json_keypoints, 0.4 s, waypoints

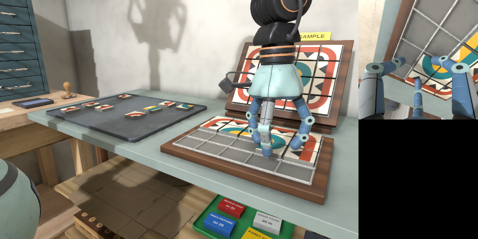R 363 -404 47, -5 -8 -100, 100 -3 -4, 62, tips 0 -39 146, 34 20 147, -34 20 147. Base. Camera -68 -480 229, 78 54 -31, 56 -83 -1
{"arm": {"points": [368.6, -394.4, 166.4, 321.8, -403.0, 48.8, 404.0, -405.4, 45.1], "thumb": [0.0, -38.5, 146.4], "index": [34.3, 19.5, 146.6], "middle": [-34.3, 19.5, 146.7]}, "base": [0.0, 0.0, 0.000]}

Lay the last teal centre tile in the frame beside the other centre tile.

{"arm": {"points": [368.6, -394.0, 174.8, 321.9, -402.6, 57.2, 403.9, -405.0, 53.5], "thumb": [0.0, -38.8, 146.5], "index": [34.1, 20.2, 146.5], "middle": [-33.9, 19.7, 146.7]}, "base": [-0.1, 0.0, 0.000]}
